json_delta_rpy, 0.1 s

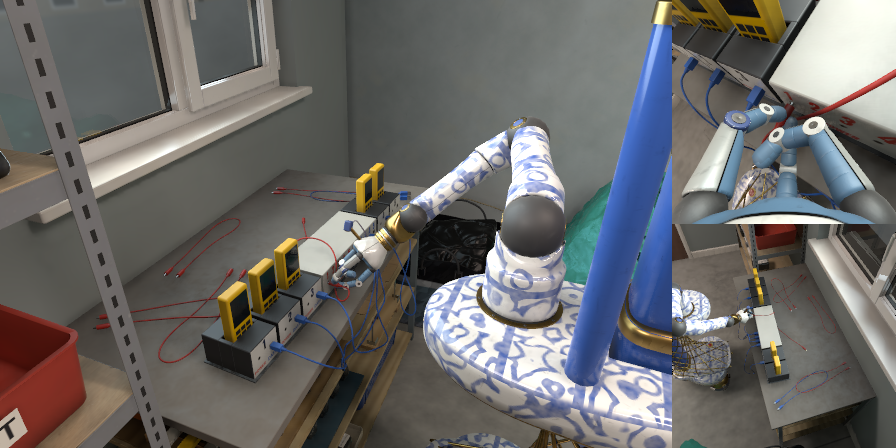R 493 -49 815, 58 58 -57, 12 -76 -64, 11, tips 0 -6 143, -18 -11 96, -6 13 146. Base. Camera 15 818 1501, 42 -78 -47, -89 -46 -4

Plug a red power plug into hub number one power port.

{"arm": {"position": {"x": 1.2, "y": -0.2, "z": 0.2}, "rotation": {"roll": 0.1, "pitch": 0.3, "yaw": -0.4}}}
